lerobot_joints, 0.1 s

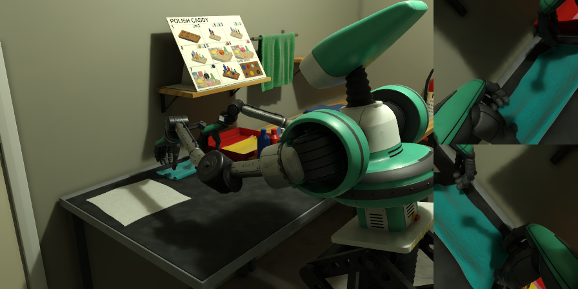R joints 79 15 -43 56 41 -65 6, 758 -118 848, 7 0 -100, 95 32 7, 42, tips 15 19 124, 21 76 125, 4 77 125, -13 77 122, -28 78 109. L joints 79 9 -40 52 37 -64 5, 762 81 849, 8 -1 -100, -94 34 -8, 41, tips 16 -21 124, 21 -76 125, 4 -78 125, -12 -76 122, -27 -78 109. Torso joints 161. Base. Camera -336 963 1365, 66 -68 -30, -72 -69 -3
{"right_j1.pos": 78.9, "right_j2.pos": 15.0, "right_j3.pos": -42.8, "right_j4.pos": 55.5, "right_j5.pos": 41.1, "right_j6.pos": -64.6, "right_j7.pos": 5.7, "right_grip.pos": 44, "right_thumb_x.pos": 15.0, "right_thumb_y.pos": 19.3, "right_thumb_z.pos": 124.2, "right_index_x.pos": 20.9, "right_index_y.pos": 76.1, "right_index_z.pos": 125.4, "right_middle_x.pos": 4.2, "right_middle_y.pos": 76.9, "right_middle_z.pos": 125.3, "right_ring_x.pos": -12.6, "right_ring_y.pos": 76.5, "right_ring_z.pos": 122.0, "right_little_x.pos": -27.5, "right_little_y.pos": 78.2, "right_little_z.pos": 109.1, "left_j1.pos": 79.3, "left_j2.pos": 9.3, "left_j3.pos": -40.4, "left_j4.pos": 51.9, "left_j5.pos": 37.2, "left_j6.pos": -63.8, "left_j7.pos": 4.9, "left_grip.pos": 43, "left_thumb_x.pos": 15.5, "left_thumb_y.pos": -20.8, "left_thumb_z.pos": 123.9, "left_index_x.pos": 21.0, "left_index_y.pos": -76.2, "left_index_z.pos": 125.0, "left_middle_x.pos": 4.2, "left_middle_y.pos": -77.7, "left_middle_z.pos": 125.1, "left_ring_x.pos": -12.4, "left_ring_y.pos": -76.0, "left_ring_z.pos": 122.1, "left_little_x.pos": -27.4, "left_little_y.pos": -78.2, "left_little_z.pos": 109.2, "t1.pos": 161.2, "forward.pos": 0.0, "left.pos": 0.0, "turn_left.pos": 0.0}

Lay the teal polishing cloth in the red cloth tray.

{"right_j1.pos": 76.5, "right_j2.pos": 17.5, "right_j3.pos": -42.4, "right_j4.pos": 62.2, "right_j5.pos": 41.9, "right_j6.pos": -67.8, "right_j7.pos": 6.6, "right_grip.pos": 37, "right_thumb_x.pos": 15.0, "right_thumb_y.pos": 22.2, "right_thumb_z.pos": 124.5, "right_index_x.pos": 20.9, "right_index_y.pos": 71.6, "right_index_z.pos": 125.4, "right_middle_x.pos": 4.2, "right_middle_y.pos": 72.0, "right_middle_z.pos": 125.3, "right_ring_x.pos": -12.6, "right_ring_y.pos": 72.5, "right_ring_z.pos": 122.0, "right_little_x.pos": -27.5, "right_little_y.pos": 74.2, "right_little_z.pos": 109.1, "left_j1.pos": 77.0, "left_j2.pos": 11.3, "left_j3.pos": -40.2, "left_j4.pos": 58.0, "left_j5.pos": 38.1, "left_j6.pos": -67.2, "left_j7.pos": 5.3, "left_grip.pos": 38, "left_thumb_x.pos": 15.5, "left_thumb_y.pos": -22.6, "left_thumb_z.pos": 123.6, "left_index_x.pos": 21.0, "left_index_y.pos": -74.3, "left_index_z.pos": 125.0, "left_middle_x.pos": 4.2, "left_middle_y.pos": -75.0, "left_middle_z.pos": 125.0, "left_ring_x.pos": -12.4, "left_ring_y.pos": -72.1, "left_ring_z.pos": 121.1, "left_little_x.pos": -27.4, "left_little_y.pos": -75.4, "left_little_z.pos": 109.2, "t1.pos": 161.2, "forward.pos": -0.1, "left.pos": 0.0, "turn_left.pos": 0.0}
